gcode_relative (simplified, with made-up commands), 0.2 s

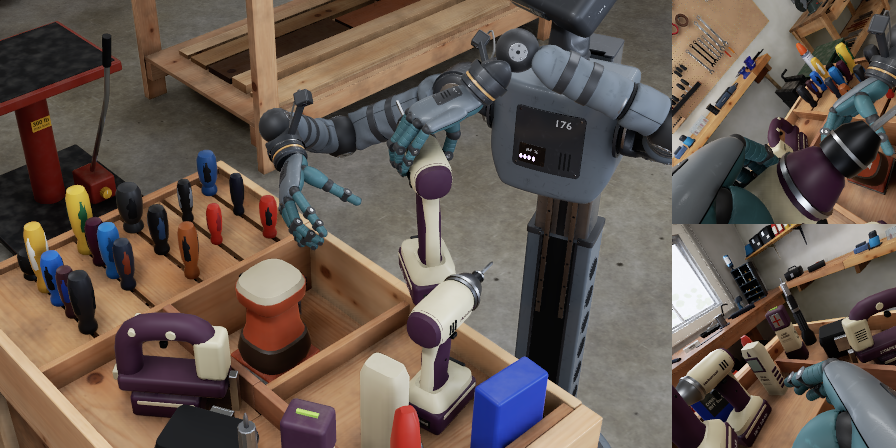R 441 -252 1144, 6 90 -43, 100 -4 6, 96, tips 15 -12 123, 21 106 124, 4 106 125, -13 107 122, -28 104 102. L 429 -111 1282, 16 -9 -98, -60 78 -17, 48, tips 17 -16 124, 21 -78 126, 4 -80 126, -13 -81 122, -28 -87 110. Camera 1693 415 2169, -71 -38 -59, -46 89 -2

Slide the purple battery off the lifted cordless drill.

T1 G91 G1 X-11.4 Y18.5 Z0.1 A4.6 B0.5 C1.4 S96.0
T2 G91 G1 X-22.9 Y9.4 Z10.4 A0.2 B0.1 C7.8 S33.2
